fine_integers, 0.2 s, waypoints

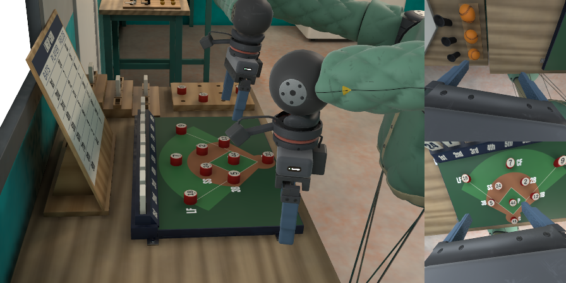R 548 128 1030, 15 6 -99, 31 -95 -1, 110. L 419 592 1062, 0 0 -100, 0 -100 0, 110. Base. Camera 457 1313 1538, 10 -89 -45, -99 -13 4
54836,12837,102973,-30626,-4827,-2447,10964,41945,59181,106176,31398,9,-46,11000,0,0,0

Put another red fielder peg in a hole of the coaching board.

55140,14883,106778,-30316,-5243,-3463,10964,41926,59214,106172,31404,10,-33,11000,-5,10,3
